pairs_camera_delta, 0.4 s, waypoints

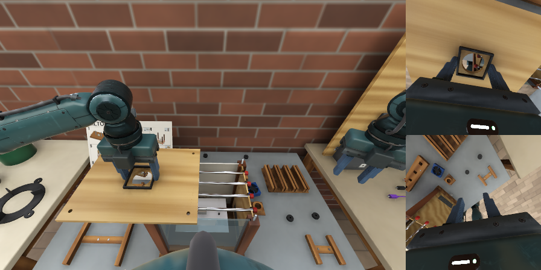R 389 103 426, 0 77 64, 87 31 -37, 44. L -160 102 415, -1 77 64, 100 2 -1, 69. Base. Head 0 40. Camera 712, 0 -77 -64

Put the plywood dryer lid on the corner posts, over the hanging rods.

R: position x=+0 y=+0 z=+0 rotation rx=+0.0 ry=+0.0 rz=+0.1 | L: position x=+146 y=-5 z=+9 rotation rx=+0.1 ry=+0.4 rz=-0.2 grip=-10 | base forward=+0 left=+0 turn_left=+0.0 | head pan=+0.1 tilt=+0.0
